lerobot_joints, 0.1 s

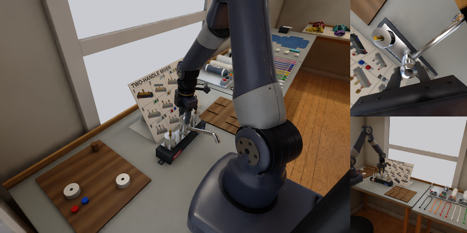R joints 28 37 105 0 38 -91, 397 -177 143, 0 0 -100, -89 45 0, 40. Torso joints 584. Base. Camera 56 388 655, 45 -65 -61, -81 -59 3
{"j1.pos": 27.7, "j2.pos": 36.9, "j3.pos": 104.7, "j4.pos": -0.1, "j5.pos": 38.4, "j6.pos": -90.7, "grip.pos": 36, "t1.pos": 584.4, "forward.pos": 0.0, "left.pos": 0.0, "turn_left.pos": 0.0}

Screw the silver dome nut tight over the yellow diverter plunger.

{"j1.pos": 27.8, "j2.pos": 36.8, "j3.pos": 104.6, "j4.pos": -0.1, "j5.pos": 38.6, "j6.pos": -64.4, "grip.pos": 27, "t1.pos": 584.4, "forward.pos": 0.0, "left.pos": 0.0, "turn_left.pos": 0.0}
